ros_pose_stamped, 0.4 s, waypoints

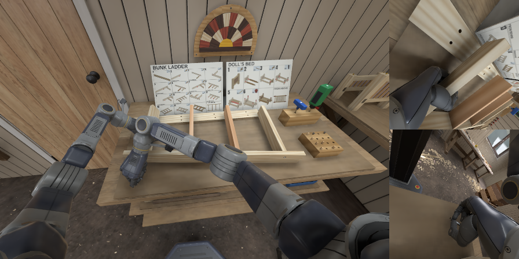R 394 201 844, 3 15 -99, -91 42 4, 0, tips 18 37 106, 19 53 108, 6 45 65, -10 42 58, -22 41 53. L 642 144 891, -6 -100 -8, -20 -6 98, 4, tips 17 -45 116, 19 -71 123, 4 -57 123, -12 -62 118, -28 -75 108. Base. Head -4 45. Camera 117 -4 1395, 70 -5 -71, -7 -100 0
right_pose: {position: {x: 0.3941, y: 0.2014, z: 0.8438}, orientation: {x: -0.536, y: 0.841, z: 0.057, w: 0.053}}
right_gripper: {position: 0.0000}
right_thumb: {thumb_x: 0.0177, thumb_y: 0.0366, thumb_z: 0.1059}
right_index: {index_x: 0.0192, index_y: 0.0531, index_z: 0.1081}
right_middle: {middle_x: 0.0065, middle_y: 0.0445, middle_z: 0.0651}
right_ring: {ring_x: -0.0102, ring_y: 0.0419, ring_z: 0.0579}
right_little: {little_x: -0.0218, little_y: 0.0411, little_z: 0.0527}
left_pose: {position: {x: 0.6415, y: 0.1444, z: 0.8908}, orientation: {x: 0.727, y: -0.096, z: 0.047, w: 0.678}}
left_gripper: {position: 0.0036}
left_thumb: {thumb_x: 0.0167, thumb_y: -0.0453, thumb_z: 0.1157}
left_index: {index_x: 0.0192, index_y: -0.0709, index_z: 0.1227}
left_middle: {middle_x: 0.0037, middle_y: -0.0570, middle_z: 0.1229}
left_ring: {ring_x: -0.0122, ring_y: -0.0615, ring_z: 0.1177}
left_little: {little_x: -0.0276, little_y: -0.0752, little_z: 0.1080}
base: {forward: 0.0000, left: 0.0000, turn_left: 0.000}
head: {pan: -0.070, tilt: 0.784}

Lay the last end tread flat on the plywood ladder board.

right_pose: {position: {x: 0.3941, y: 0.2010, z: 0.8618}, orientation: {x: -0.535, y: 0.841, z: 0.057, w: 0.054}}
right_gripper: {position: 0.0002}
right_thumb: {thumb_x: 0.0185, thumb_y: 0.0388, thumb_z: 0.1049}
right_index: {index_x: 0.0200, index_y: 0.0498, index_z: 0.1063}
right_middle: {middle_x: 0.0065, middle_y: 0.0440, middle_z: 0.0668}
right_ring: {ring_x: -0.0102, ring_y: 0.0420, ring_z: 0.0589}
right_little: {little_x: -0.0212, little_y: 0.0406, little_z: 0.0538}
left_pose: {position: {x: 0.6416, y: 0.1446, z: 0.8922}, orientation: {x: 0.730, y: -0.097, z: 0.051, w: 0.675}}
left_gripper: {position: 0.0000}
left_thumb: {thumb_x: 0.0176, thumb_y: -0.0680, thumb_z: 0.1059}
left_index: {index_x: 0.0200, index_y: -0.0411, index_z: 0.1138}
left_middle: {middle_x: 0.0044, middle_y: -0.0492, middle_z: 0.1200}
left_ring: {ring_x: -0.0120, ring_y: -0.0590, ring_z: 0.1174}
left_little: {little_x: -0.0260, little_y: -0.0668, little_z: 0.1079}
